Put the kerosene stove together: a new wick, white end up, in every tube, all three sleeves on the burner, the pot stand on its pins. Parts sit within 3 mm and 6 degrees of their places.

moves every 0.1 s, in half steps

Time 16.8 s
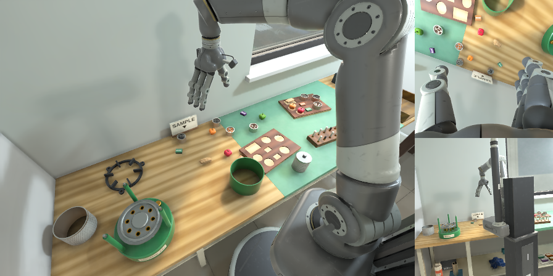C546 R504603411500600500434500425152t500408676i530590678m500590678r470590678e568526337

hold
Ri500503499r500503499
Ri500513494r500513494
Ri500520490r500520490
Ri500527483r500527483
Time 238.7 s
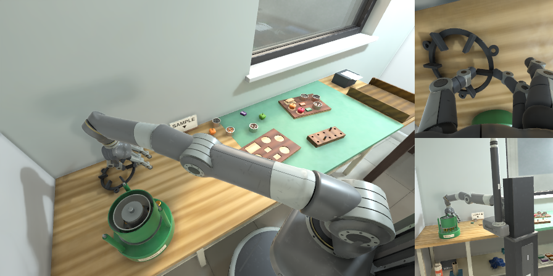C546 R405676376500599510597498525033t500472676i530595676m500528677r470595676e496602331

R497486501
R496490503
R496488503
hold
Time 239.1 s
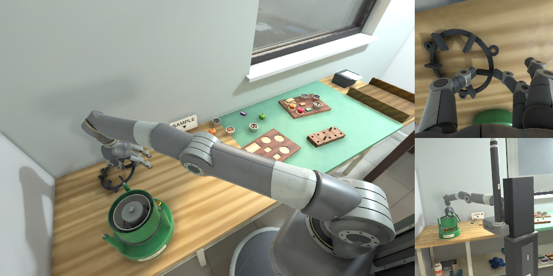C546 R405675376500599510597498525033t500472676i530595676m500528677r470595676e496601331

hold
hold
hold
hold
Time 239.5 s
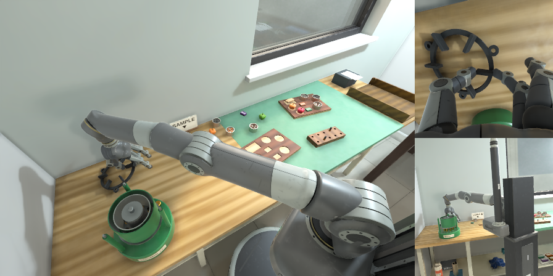C546 R405675376500599510597498525033t500472676i530595676m500528677r470595676e496601331

Re499542506
R495492502e499548506
Re499548506
Re499550506
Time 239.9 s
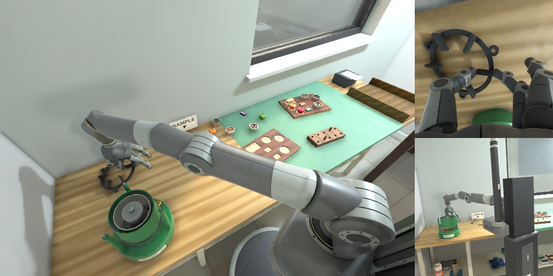C546 R405675376500599510597498525033t500472676i530595676m500528677r470595676e496601331

Re499550506
Re499550506
Re499550506
Re499550506
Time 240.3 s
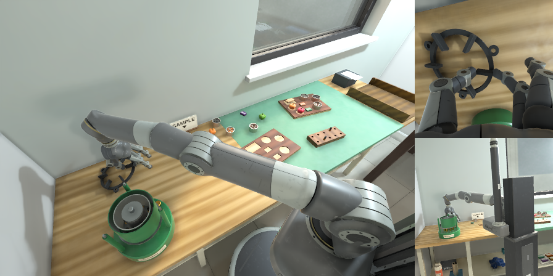C546 R405675376500599510597498525033t500472676i530595676m500528677r470595676e496601331

R496490505499500506500
R496490503501500507500
R503488499503500508500
R504490495
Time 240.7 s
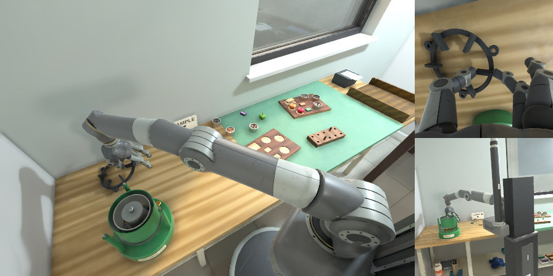C546 R405674377498599512597499525033t500472676i530595676m500528677r470595676e497593330

R508488497
R511488501500500500500
R513486502
R513484500501500498500
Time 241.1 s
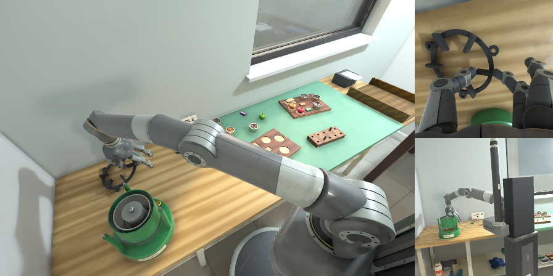C546 R407673376499599512597498525033t500472676i530595676m500528677r470595676e498588329

R518482500501500498500
R521480499499500497500
R522478500500498496500
R524474501503496495500
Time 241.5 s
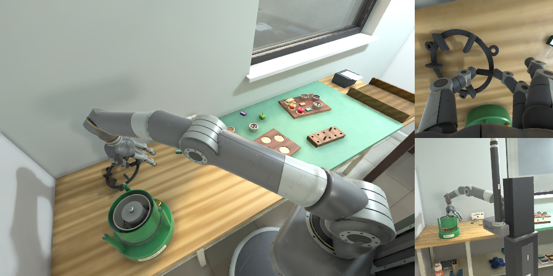C546 R411671376503599513597494525033t500472676i530595676m500528677r470595676e499584328

R529472501503496495500
R530470502503494495500
R532468502501492494500
R535464502501490494500
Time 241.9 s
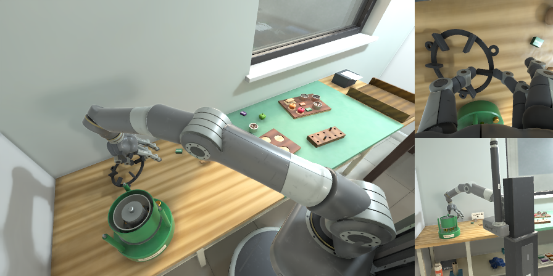C546 R419665377509598516594487530033t500472676i530595676m500528677r470595676e501577326

R538460503503488495500
R539456506502486496500
R539452506502486496500
R538448505502486496500t500530487m500460482
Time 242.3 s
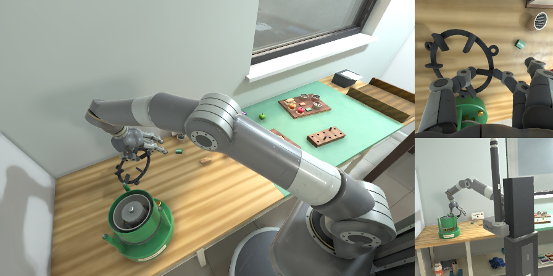C546 R427657378512597519590481539033t500472676i530595676m500528677r470595676e506565324

R536442504502484496500
R534436503501484498500
R531432504500482500500
R528428502499480502500
